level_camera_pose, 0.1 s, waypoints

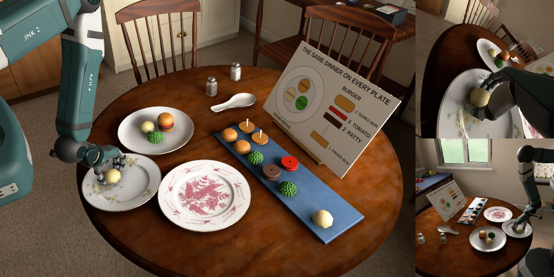R -291 790 746, 0 100 0, 46 0 89, 47, tips 16 15 124, 24 76 125, 7 77 125. Base. Camera 817, 0 65 76, 100 0 0
R427697436500600500546500589047t500500500i500500500m500500500 B500500500

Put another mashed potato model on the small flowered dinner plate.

R427698436500600500547500589054t500496500i500504500m500504500 B499500500
